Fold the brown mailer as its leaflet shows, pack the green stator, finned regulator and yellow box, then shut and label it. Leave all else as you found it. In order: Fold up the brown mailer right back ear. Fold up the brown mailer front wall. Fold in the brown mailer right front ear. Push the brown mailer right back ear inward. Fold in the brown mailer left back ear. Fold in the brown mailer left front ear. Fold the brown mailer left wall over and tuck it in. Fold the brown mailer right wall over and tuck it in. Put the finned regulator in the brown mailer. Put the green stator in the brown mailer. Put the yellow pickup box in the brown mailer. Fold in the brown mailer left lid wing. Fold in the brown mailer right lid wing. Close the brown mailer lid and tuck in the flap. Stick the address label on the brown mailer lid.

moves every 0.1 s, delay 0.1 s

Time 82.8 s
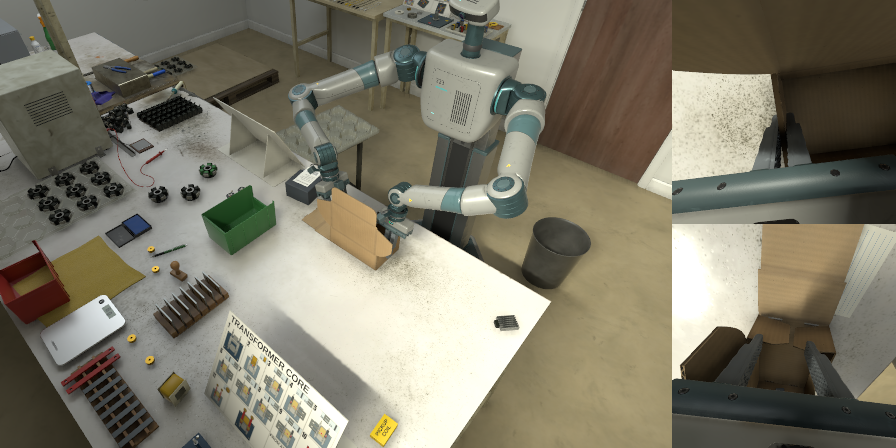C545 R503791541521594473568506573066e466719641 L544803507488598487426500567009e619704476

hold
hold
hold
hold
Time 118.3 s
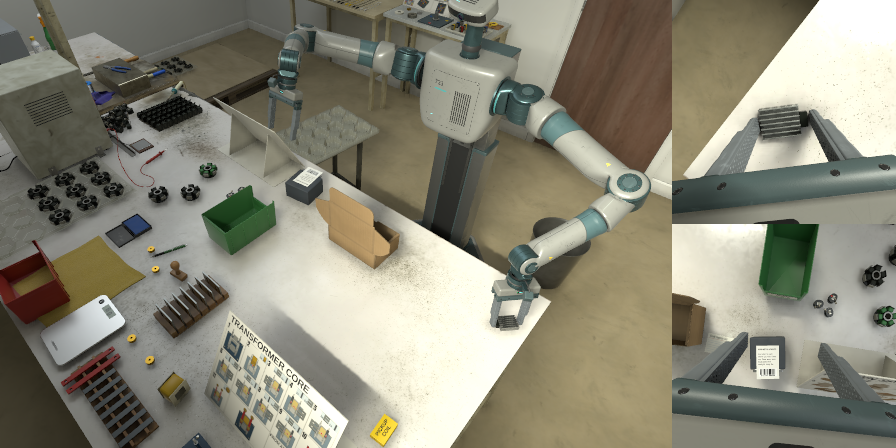C545 R447730596482596480426500567110e469679694 L636808437502599483400500491071e704702478

hold
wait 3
L501475500
L500453501e510482503
L497438503e513476504
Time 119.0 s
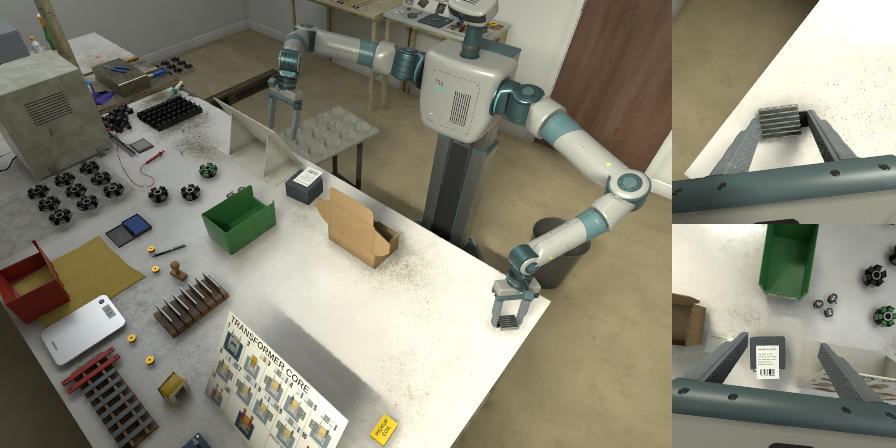C545 R447730596482596480426500567110e469679694 L636804437502599483400500491071e706699479

L493441508500502500500
L483455516500504500500
L472469526500507500500
L461484535500509500500
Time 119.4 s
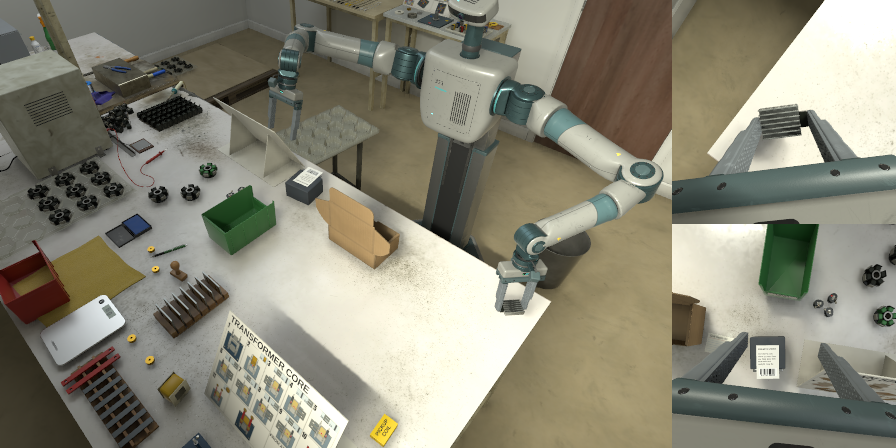C545 R447730597482596480426500567110e469679694 L633787440501598483400500493071e709694480

L454493542500511500500
L450498545500512500500e463503484
R501499501 L450499546500513500500e460503484
L450499546500513500500e456502484
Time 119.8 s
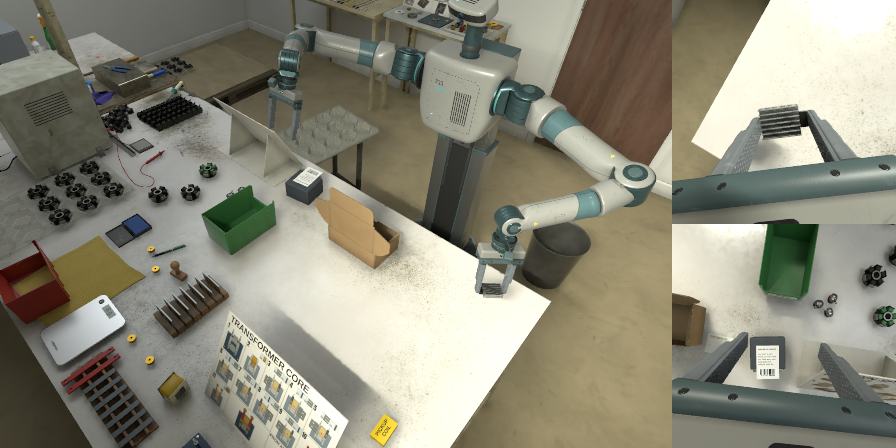C545 R447730596482596480426500567110e469679694 L618783453499598482400500506071e700694476

L450499546501512500500e453504485
L450499546501512500500e449503486
L450499546501512500500
L450499546500512501500
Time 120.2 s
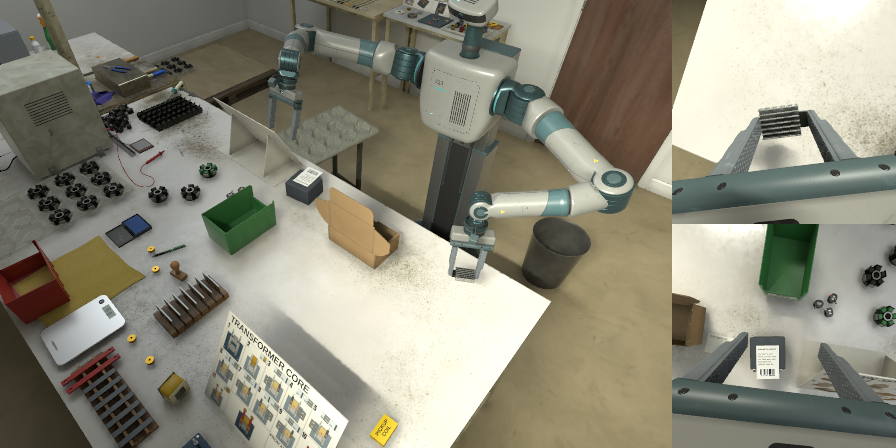C545 R447730596482596480426500567110e469679694 L598783471497598483403500523071e679695469

L450499546500512501500
L451499546500513501500e440505496
L450499546500513500500e437503498
L450499546500513500500e435504502
